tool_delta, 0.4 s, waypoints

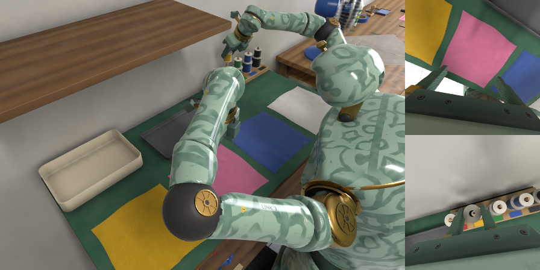R 105 522 1041, -34 84 42, 77 -1 64, 35. L 45 530 494, 0 100 0, 53 0 85, 110. Base. Camera 1480, 0 69 72, 100 0 0

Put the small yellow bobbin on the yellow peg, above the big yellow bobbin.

R498500503500500500496 L500500500
